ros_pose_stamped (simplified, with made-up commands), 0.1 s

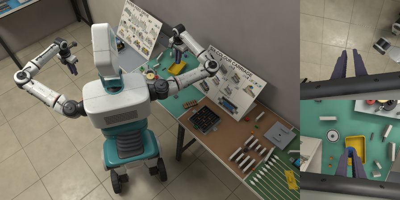R 383 -445 934, 1 -1 -100, 89 46 0, 11. L 470 260 937, 0 0 -100, -69 -72 0, 19. Base. Camera -719 -53 2150, 56 -9 -82, -23 -97 -6
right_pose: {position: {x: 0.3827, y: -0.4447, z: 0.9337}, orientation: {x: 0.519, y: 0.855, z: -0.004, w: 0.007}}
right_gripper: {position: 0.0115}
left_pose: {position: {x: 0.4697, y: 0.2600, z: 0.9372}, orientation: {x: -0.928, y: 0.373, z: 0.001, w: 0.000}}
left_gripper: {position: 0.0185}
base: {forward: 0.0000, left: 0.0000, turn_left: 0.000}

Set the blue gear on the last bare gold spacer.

right_pose: {position: {x: 0.3646, y: -0.3920, z: 0.9328}, orientation: {x: 0.519, y: 0.855, z: 0.000, w: 0.001}}
right_gripper: {position: 0.0003}
left_pose: {position: {x: 0.4696, y: 0.2599, z: 0.9372}, orientation: {x: -0.928, y: 0.373, z: 0.001, w: 0.001}}
